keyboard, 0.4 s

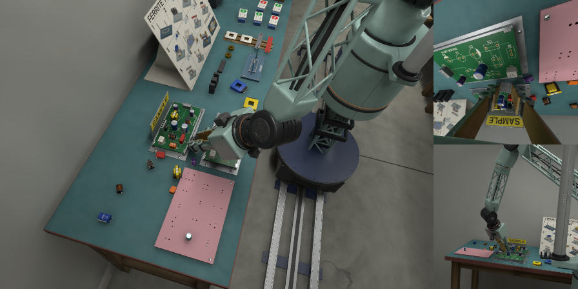R -3 736 494, -49 78 40, -62 2 -79, 34. Base. Camera 772, 6 84 55, 100 -7 0

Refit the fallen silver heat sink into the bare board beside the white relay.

> r11 x34
